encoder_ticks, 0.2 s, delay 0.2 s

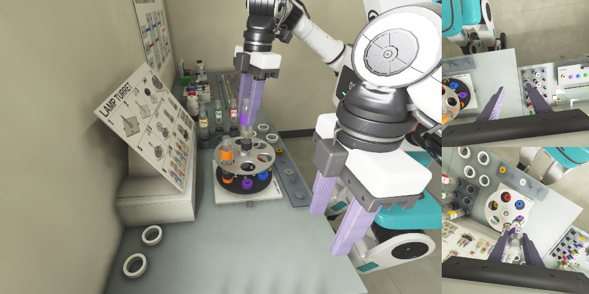R joints 125 2 -93 75 -62 92 -135, 434 63 282, 12 5 -99, -48 88 -1, 37. L joints 135 79 -101 118 -65 115 -127, 314 368 246, 0 0 -100, -16 99 0, 60. Torso joints 292. Base. Camera 452 576 547, 9 -81 -58, -100 -7 -5
3466,2070,985,2904,1344,3092,516,37,3589,2944,901,3394,1307,3357,606,60,292,0,0,2048

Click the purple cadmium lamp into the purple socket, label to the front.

3421,2067,990,2940,1314,3052,444,0,3589,2944,901,3394,1307,3357,605,60,292,0,0,2048
